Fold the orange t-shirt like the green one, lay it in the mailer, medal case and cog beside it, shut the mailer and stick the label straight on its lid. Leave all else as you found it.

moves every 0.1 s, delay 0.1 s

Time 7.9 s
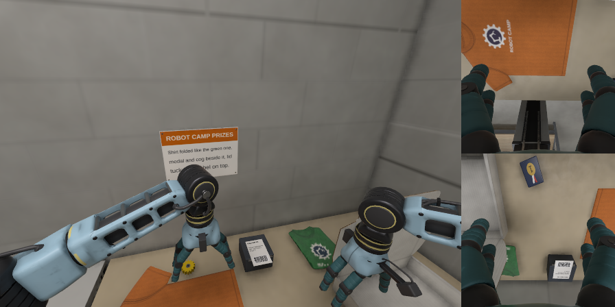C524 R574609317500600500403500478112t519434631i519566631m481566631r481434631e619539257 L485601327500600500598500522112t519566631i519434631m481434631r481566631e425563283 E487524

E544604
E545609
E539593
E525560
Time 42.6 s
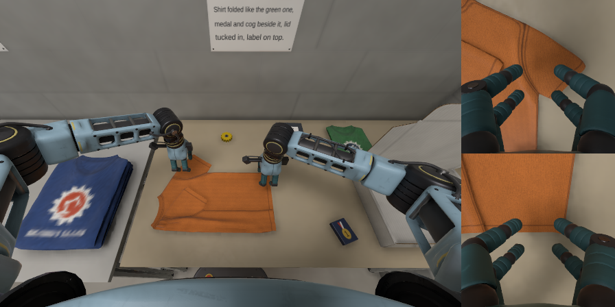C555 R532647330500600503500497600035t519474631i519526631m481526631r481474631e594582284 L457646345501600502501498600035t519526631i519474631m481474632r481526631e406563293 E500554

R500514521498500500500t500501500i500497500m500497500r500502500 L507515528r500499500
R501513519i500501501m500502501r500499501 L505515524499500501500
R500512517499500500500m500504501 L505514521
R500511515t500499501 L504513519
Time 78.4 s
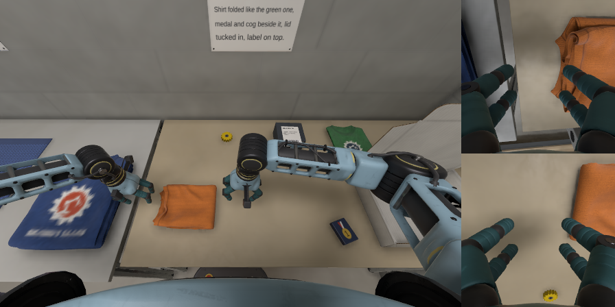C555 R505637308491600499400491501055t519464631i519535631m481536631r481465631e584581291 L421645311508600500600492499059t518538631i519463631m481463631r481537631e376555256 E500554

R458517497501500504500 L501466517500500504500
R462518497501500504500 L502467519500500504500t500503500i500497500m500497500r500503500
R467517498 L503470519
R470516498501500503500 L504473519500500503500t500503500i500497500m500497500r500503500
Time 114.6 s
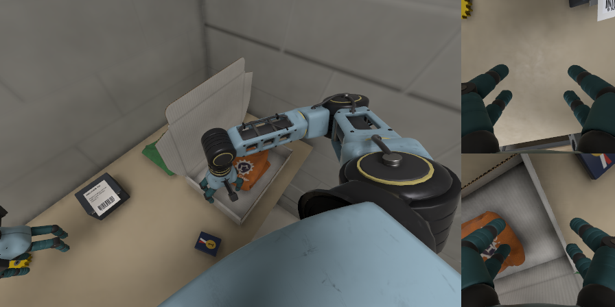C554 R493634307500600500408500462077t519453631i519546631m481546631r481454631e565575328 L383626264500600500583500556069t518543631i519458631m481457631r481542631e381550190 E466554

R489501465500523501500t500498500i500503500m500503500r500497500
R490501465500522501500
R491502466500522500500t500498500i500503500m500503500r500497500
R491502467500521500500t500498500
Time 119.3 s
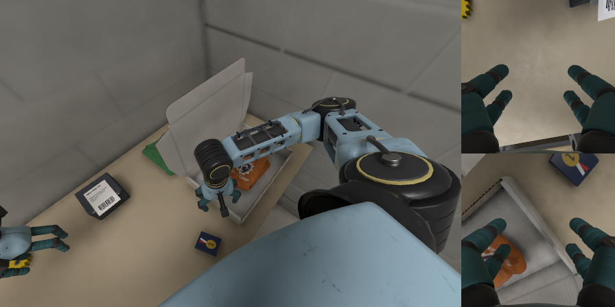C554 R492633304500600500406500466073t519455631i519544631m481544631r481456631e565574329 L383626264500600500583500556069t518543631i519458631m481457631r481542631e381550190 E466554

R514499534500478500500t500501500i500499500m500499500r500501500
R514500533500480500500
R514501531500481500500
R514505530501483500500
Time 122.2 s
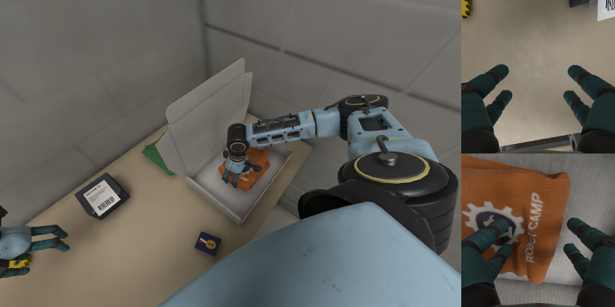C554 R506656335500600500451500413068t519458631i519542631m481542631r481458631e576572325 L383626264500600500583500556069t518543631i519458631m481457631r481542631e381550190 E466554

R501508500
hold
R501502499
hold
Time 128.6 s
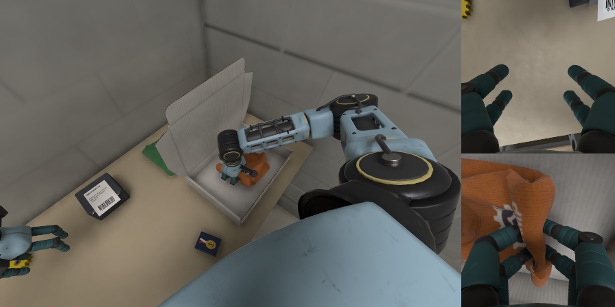C554 R505651332511598515445519419003t519489629i519508628m481509628r481490629e570573327 L383626264500600500583500556069t518543631i519458631m481457631r481542631e381550190 E466554

R494496489514508492500
R494498489514508492500
R495501489513507492500
R495505490513505493500
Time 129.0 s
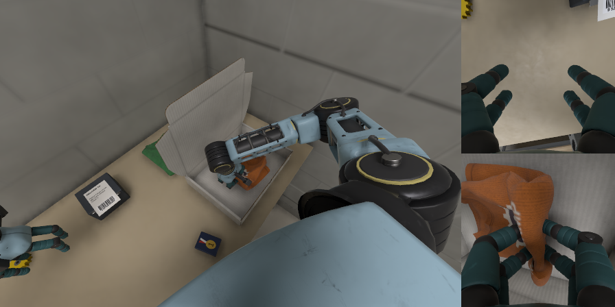C554 R503650330522593528441535428003t518489629i519508628m481509628r481490629e562577328 L383626264500600500583500556069t518543631i519458631m481457631r481542631e381550190 E466554

R495509491511504493500
R496513492510503494500i500473483m500472482r500531480
R496514493508502495500
R497513494507502496500
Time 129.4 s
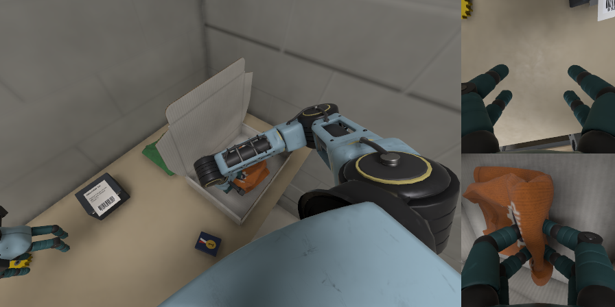C554 R501653327530588537441548435003t518489629i519508628m481509628r481489630e554582327 L383626264500600500583500556069t518543631i519458631m481457631r481542631e381550190 E466554

R498509495
Rt500521489
hold
R501501500501500500500
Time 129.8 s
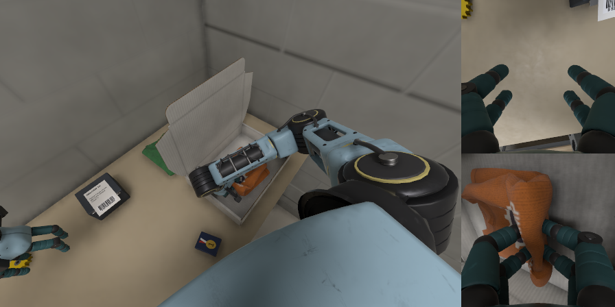C554 R501655326533585541441553438003t518489629i519508628m481508628r481489630e551584326 L384626264500600500583500556069t518543631i519458631m481457631r481542631e381550190 E466554

R501500500
hold
hold
R500499499495500504500t500520490i500474484m500473484r500530481
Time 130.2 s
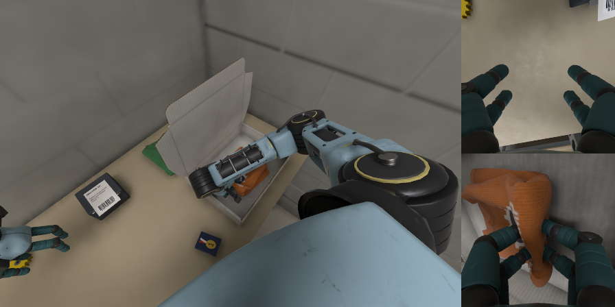C554 R501655326533585541442553439003t518488629i519508628m481508628r481489630e551584326 L383626264500600500583500556069t518543631i519458631m481457631r481542631e381550190 E466554

R500497499490499508500t500519490i500475485m500475485r500529482
R500496498485499511500t500514494i500482491m500481491r500522488
R500496498483499513500t500503499i500498499m500497499r500506497
R500495498483499514500t500495502i500509503m500508503r500494501
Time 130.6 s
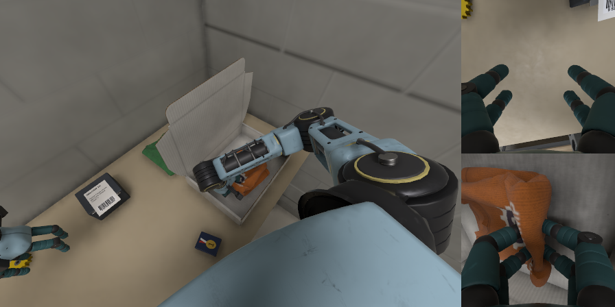C554 R500655326525592531438539432004t518488630i519508628m481509629r481489630e557582327 L383626264500600500583500556069t518543631i519458631m481457631r481542631e381550190 E466554

R500495498483499514500t500491502i500513503m500512503r500489502
R500495498483499514500t500489501i500514502m500514502r500488501
R499496498483499514500i500510501m500509501
R499496498483499514500t500494500i500507500m500507500r500494500
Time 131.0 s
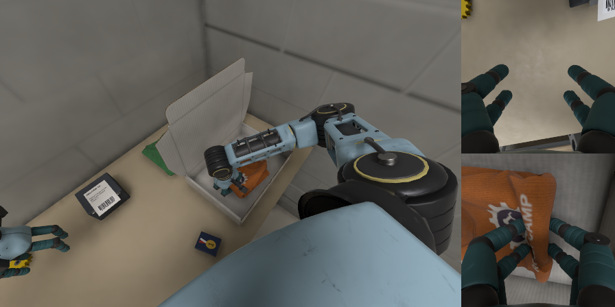C554 R499654325511599513435517426028t518478631i519522631m481522631r481478631e566578327 L383626264500600500583500556069t518543631i519458631m481457631r481542631e381550190 E466554

R499496498483499514500t500495500i500505500m500505500r500495500
R500496498483499514500t500495500i500504500m500505500r500495500
R500495498484499513500i500503500
R500496499488499510500
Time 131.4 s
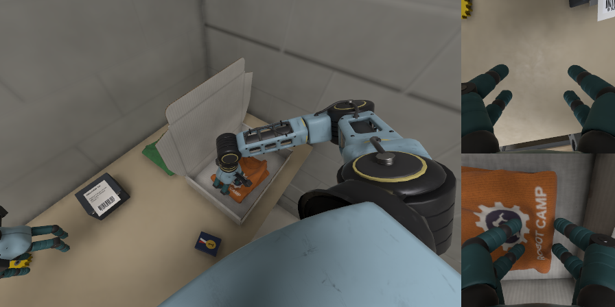C554 R499653324496600496435494425038t518472631i519527631m481527631r481473631e574575325 L383626264500600500583500556069t518543631i519458631m481457631r481542631e381550190 E466554

hold
hold
hold
R500500499
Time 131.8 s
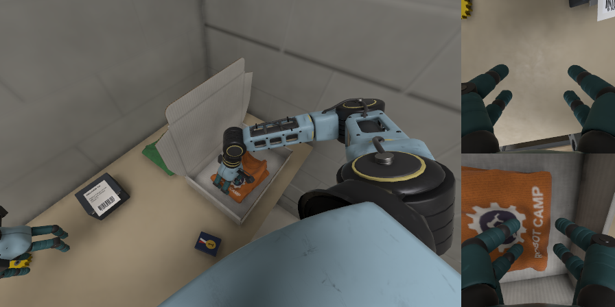C554 R498652324491599490436486425040t518472631i519528631m481528631r481472631e576573325 L383626264500600500583500556069t518543631i519458631m481457631r481542631e381550190 E466554

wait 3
R500500499499500501500
R500500498497500502500
R499500497496499503500
R498500496495498505500
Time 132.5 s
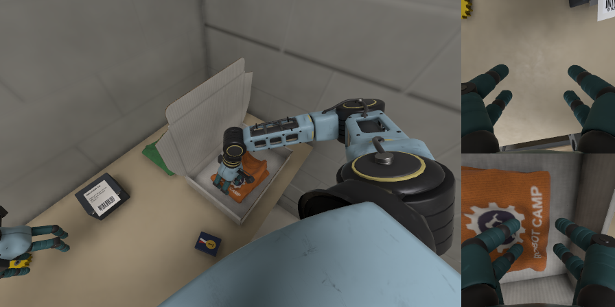C554 R498652323490599488436484425040t518471631i519528631m481528631r481472631e576573324 L383626264500600500583500556069t518543631i519458631m481457631r481542631e381550190 E466554

R497502495493498506500
R496503493493498507500
R495505492492498507500
R494505491493499506500
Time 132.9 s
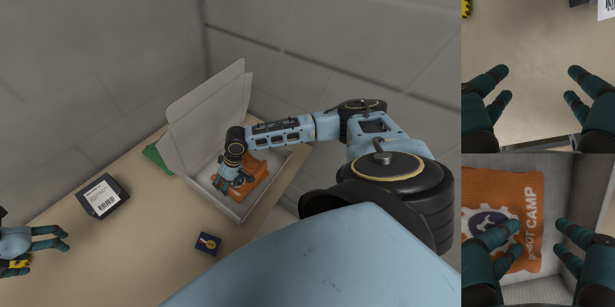C554 R497653322484597481439475425040t518471631i519528631m481528631r481472631e577574324 L383626264500600500583500556069t518543631i519458631m481457631r481542631e381550190 E466554

R495506492494499505500
R495506493495500504500
hold
R498502496498500502500
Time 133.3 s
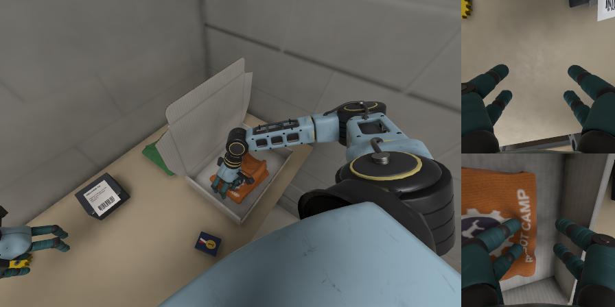C554 R495655319480595475441467426040t518471631i519528631m481528631r481472631e577575323 L383626264500600500583500556069t518543631i519458631m481457631r481542631e381550190 E466554

hold
hold
hold
hold
hold
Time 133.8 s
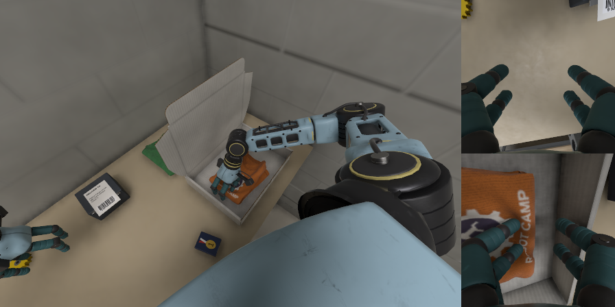C554 R494655319479594473441466427040t518471631i519528631m481528631r481472631e577575323 L383626264500600500583500556069t518543631i519458631m481457631r481542631e381550190 E466554

R502496500501500500500i500501500e499495503
R503492501502500499500t500499500m500501500r500499500
R503488503502500498500
R504486504503500498500i500502500m500502500r500498500
R505486506503500497500t500499500
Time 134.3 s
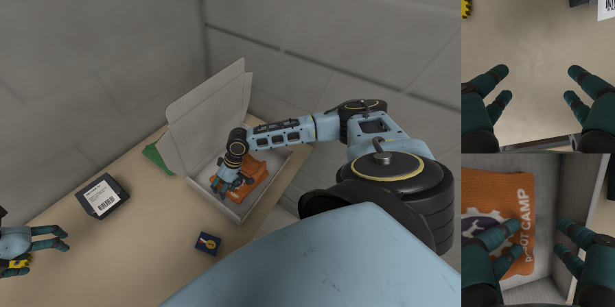C554 R495653319480595475441468426041t518471631i519528631m481528631r481471631e577573324 L383626264500600500583500556069t518543631i519458631m481457631r481542631e381550190 E466554

R507486507504500497500t500498500i500503500m500503500r500497500
R508488509505500496500r500498500
R511489512506500495500t500497500i500503500m500503500r500497500
R514491516507500495500
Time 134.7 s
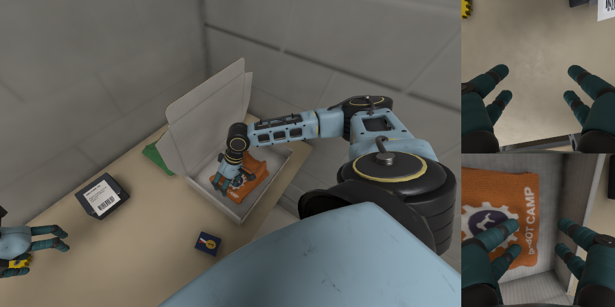C554 R497649322483596479440473425045t518469631i519531631m481531631r481469631e578571324 L383626264500600500583500556069t518543631i519458631m481457631r481542631e381550190 E466554

R517492520507500494500t500496500i500504500m500504500r500496500
R520493523507500494500
R521494526508500493500t500497500i500504500m500504500r500496500
R522496527508500493500
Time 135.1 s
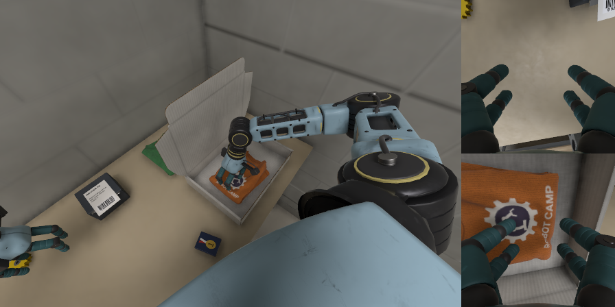C554 R502646328489598486438482423053t518465631i519534631m481534631r481466631e581568324 L383626264500600500583500556069t518543631i519458631m481457631r481542631e381550190 E466554

R522499526508500494500t500498500i500503500m500503500r500497500
R522504526507500494500
R521508525507500495500t500498500
R519512522506500495500
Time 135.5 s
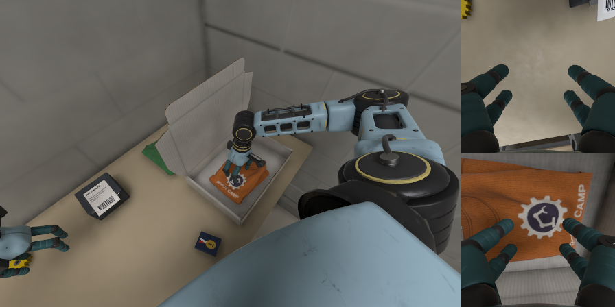C554 R509647337495600494438492422057t518463631i519537631m481537631r481463631e582567323 L383626264500600500583500556069t518543631i519458631m481457631r481542631e381550190 E466554

R516514517505500496500
R511515512504500497500
R507515507
R504515503
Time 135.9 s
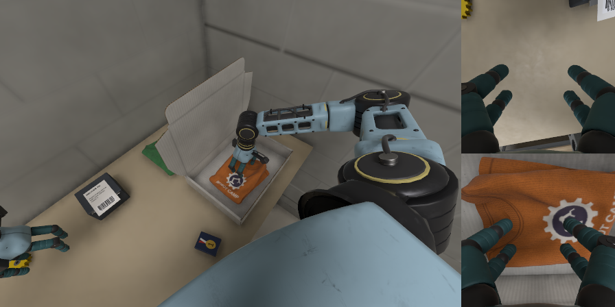C554 R513651342499600499437499422059t518462631i519537631m481537631r481463631e582567323 L383626264500600500583500556069t518543631i519458631m481457631r481542631e381550190 E466554

R502515501
R501514500
R501513500
R501509499
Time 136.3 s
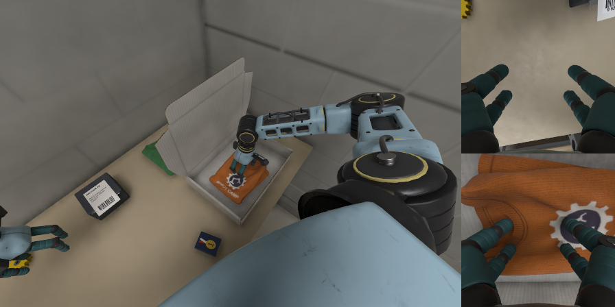C554 R514656343500600500437500422059t518462631i519537631m481537631r481463631e581569323 L383626264500600500583500556069t518543631i519458631m481457631r481542631e381550190 E466554

hold
hold
hold
hold
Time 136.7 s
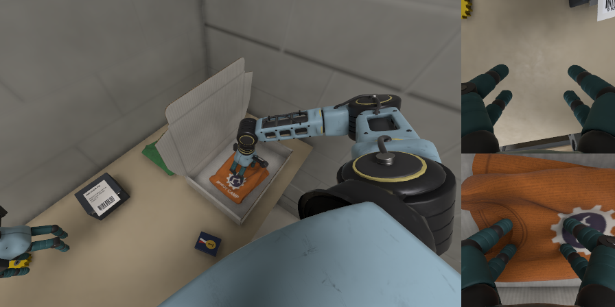C554 R514657343500600500437500422059t518462631i519537631m481537631r481463631e581570323 L383626264500600500583500556069t518543631i519458631m481457631r481542631e381550190 E466554

R501501501
R502502502
R503502503
R503501504
R504500505
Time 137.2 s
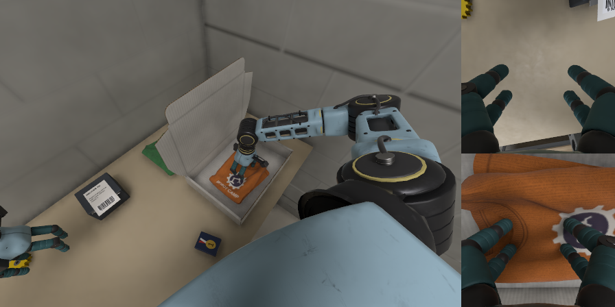C554 R515658344500600500437500422059t518462631i519537631m481537631r481463631e581570323 L383626264500600500583500556069t518543631i519458631m481457631r481542631e381550190 E466554

R504499506
R505499507
R505500508
R505500509
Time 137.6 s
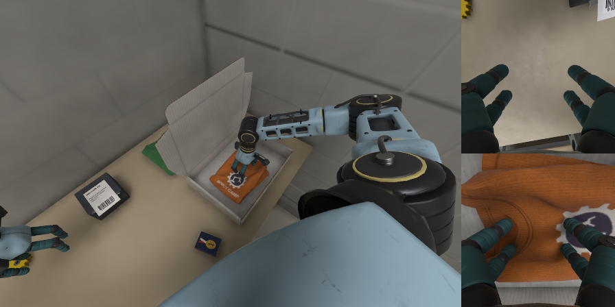C554 R516658346500600500437500422059t518462631i519538631m481537631r481463631e581570323 L383626264500600500583500556069t518543631i519458631m481457631r481542631e381550190 E466554

R505500509
R504499507
hold
hold
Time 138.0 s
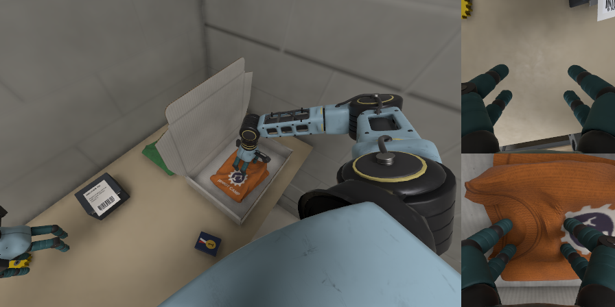C554 R517658349500600500437500422059t518462631i519538631m481537631r481463631e581569323 L383626264500600500583500556069t518543631i519458631m481457631r481542631e381550190 E466554

hold
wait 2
R499500497
R498500494
R497500492
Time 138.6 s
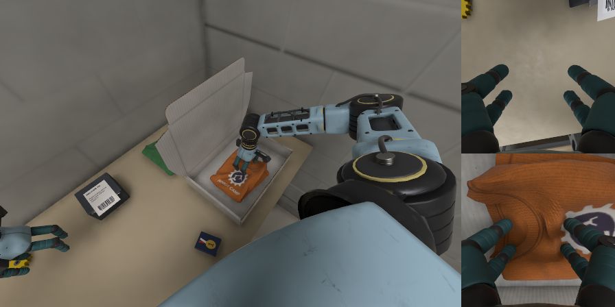C554 R517658349500600500437500422059t518462631i519538631m481537631r481463631e581569323 L383626264500600500583500556069t518543631i519458631m481457631r481542631e381550190 E466554

R497500492
R497500492
R497500491
R497500491
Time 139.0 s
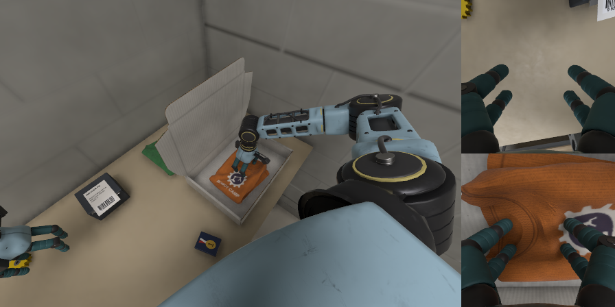C554 R516658346500600500437500422059t518462631i519538631m481537631r481463631e581570323 L383626264500600500583500556069t518543631i519458631m481457631r481542631e381550190 E466554

R497499491
R497499491
R497499492
R498495493
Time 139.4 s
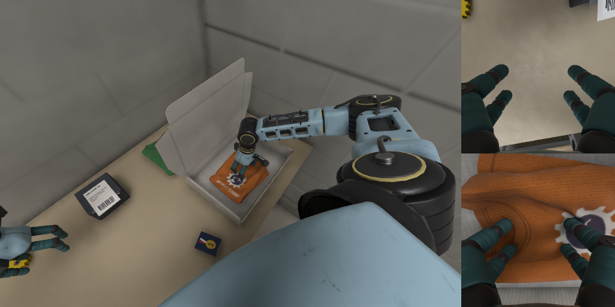C554 R515658344500600500437500422059t518462631i519538631m481537631r481463631e581570323 L383626264500600500583500556069t518543631i519458631m481457631r481542631e381550190 E466554

R498489495
R499482497
R499476497t500499500i500501500m500501500r500498500
R498470496500502500500
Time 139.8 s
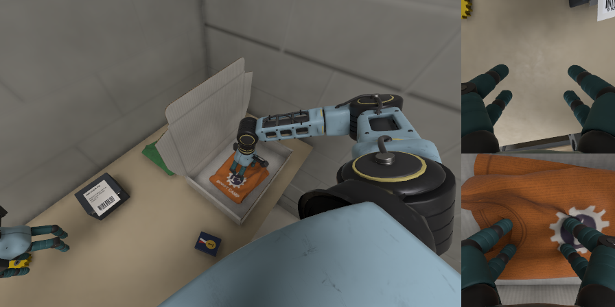C554 R514655342500600500437500422059t518462631i519538631m481537631r481463631e582569323 L383626264500600500583500556069t518543631i519458631m481457631r481542631e381550190 E466554

R496466494500504500500t500498500i500502500m500502500r500498500
R494465489500506500500m500502500
R492466485500508500500t500498500i500502500m500503500r500498500
R491469483500508500500i500502500
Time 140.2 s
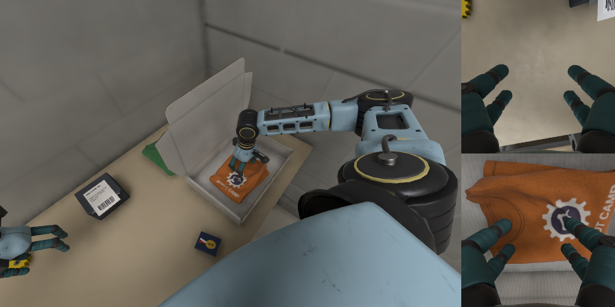C554 R513645341500600500434500425062t518461631i519539631m481539631r481461631e584565323 L383626264500600500583500556069t518543631i519458631m481457631r481542631e381550190 E466554

R491473481500507500500r500498500e498493503
R491478483499506500500t500499500
R493483485499505500500
R495489489
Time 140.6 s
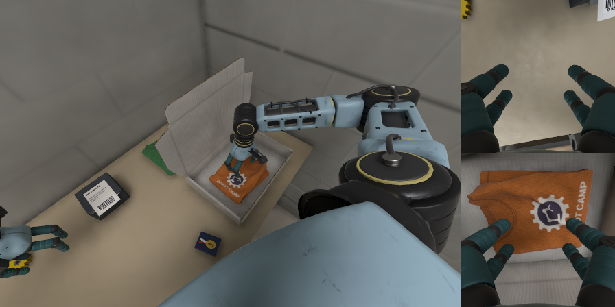C554 R510636335500600501429500430064t518460631i519540631m481541631r481459631e583564323 L383626264500600500583500556069t518543631i519458631m481457631r481542631e381550190 E466554

hold
hold
R500499499
hold
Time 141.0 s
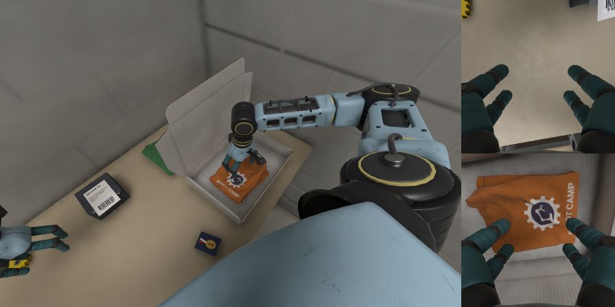C554 R509635333500600500427499432065t518459631i519540631m481541631r481459631e583563324 L383626264500600500583500556069t518543631i519458631m481457631r481542631e381550190 E466554

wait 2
R498499495501502500500t500499500i500501500m500501500 L498499499500497500500
R496499491501504500500i500502500r500499500 L495500498500494500500
R493498487500505500500 L492500498500492500500
R492498485500506500500t500499500m500502500r500498500 L491500498500490500500
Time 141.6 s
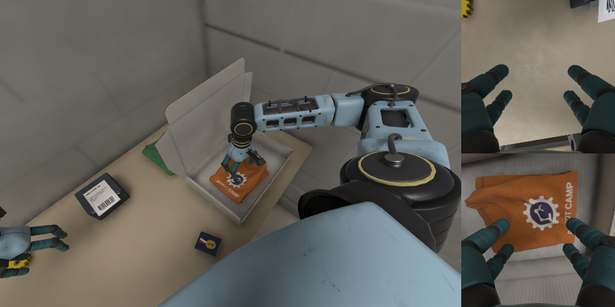C554 R508634332500600500426500433066t518459631i519541631m481541631r481459631e582564324 L383626264500600500581500559069t518543631i519458631m481457631r481542631e381550190 E466554

R491498484500506500500 L490500498500489500500
R491499483500507500500t500498500i500501500 L489500498500489500500
R490499481500508500500r500499500 L488500498500488500500
R490498479500508500500i500502500m500502500r500498500 L487500498500486501500i500499500m500499500r500501500
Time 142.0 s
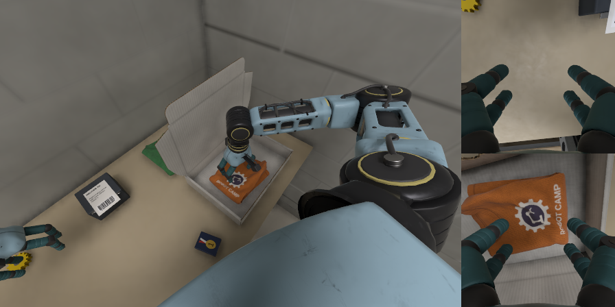C554 R505634328500600500421500438068t518457631i519542631m481543631r481458631e580566325 L379626264500600500574500567069t518543631i519458631m481457631r481542631e381550190 E466554

R489498478500509500500 L486501498500485501500
R488498477500510500500t500498500i500503500m500502500r500498500 L485501498500483501500
R487499475500511500500i500502500 L483502498500482500500
R487499474499512500500t500498500i500502500m500502500r500498500 L482502498500481500500
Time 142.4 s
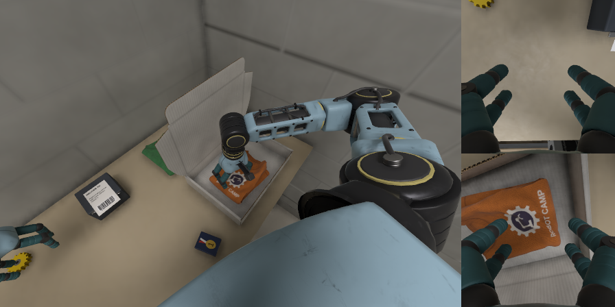C554 R501634321500600501416500446072t518456631i519544631m481544631r481456631e576568326 L375626264500600500562500578070t518543631i519457631m481457631r481543631e381550190 E466554

R486499472499513500500 L481503497500479500500
R486499472500514500500t500498500i500502500m500503500r500497500 L480504497500478500500t500501500
R486499471500514500500r500498500 L479505497500476500500
R487500471500515501500t500498500i500503500r500498500 L478505498500475501500
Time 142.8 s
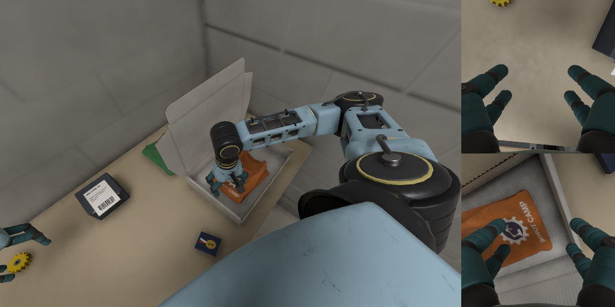C554 R497633313500600500409500459075t518454631i519546631m481546631r481454631e571572328 L369628263501600500543500590070t518543631i519457631m481457631r481543631e381551190 E466554

R488500470500515501500i500502500 L477505498500475501500
R488500470500516501500t500498500i500503500m500502500r500498500 L476506498500474501500
R489501471500516500500i500502500e478512501 L476507498500473500500
R490502471499517500500t500498500i500502500m500503500r500497500 L476507498500473500500i500499500m500499500r500501500
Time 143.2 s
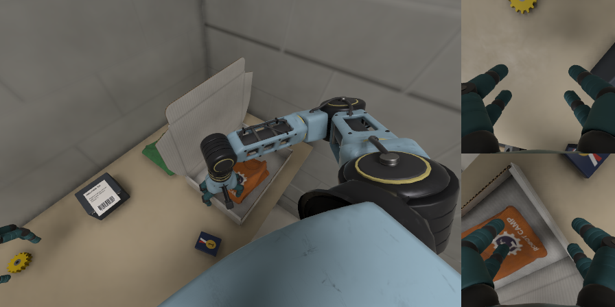C554 R493634304500600501403500474080t518452631i519548631m481548631r481452631e564577328 L361630262500600500517500598070t518544631i519457631m481457631r481543631e381552192 E466554

R491502471500517500500r500498500 L476508498500473501500
R491503471500517500500t500498500i500502500r500498500 L476508498500473501500
R492503472500516501500 L477510498500473501500
R492503474500516501500t500498500i500502500m500502500r500498500 L477511498500474501500t500501500i500499500r500501500
